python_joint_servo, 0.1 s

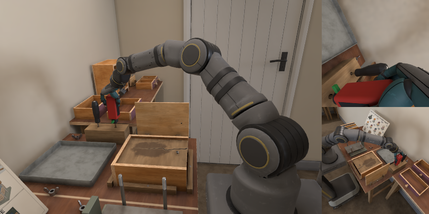R joints 52 47 23 60 -12 33 -40, 565 -394 185, 0 -38 -93, 100 -4 2, 36, tips 13 12 104, 18 61 105, 4 61 105. Torso joints 529. Base. Camera 220 380 479, 15 -92 -36, -99 -15 -4
arm.servo_j([0.910, 0.817, 0.396, 1.052, -0.217, 0.568, -0.692])
arm.gripper.move(0.036)
arm.move_thumb(0.013, 0.012, 0.104)
arm.move_index(0.018, 0.061, 0.105)
arm.move_middle(0.004, 0.061, 0.105)
torso.move(0.529)
base.move(0.000, 0.000, 0.000)

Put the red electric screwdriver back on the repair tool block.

arm.servo_j([0.908, 0.816, 0.396, 1.054, -0.217, 0.567, -0.690])
arm.gripper.move(0.028)
arm.move_thumb(0.013, 0.014, 0.104)
arm.move_index(0.018, 0.059, 0.105)
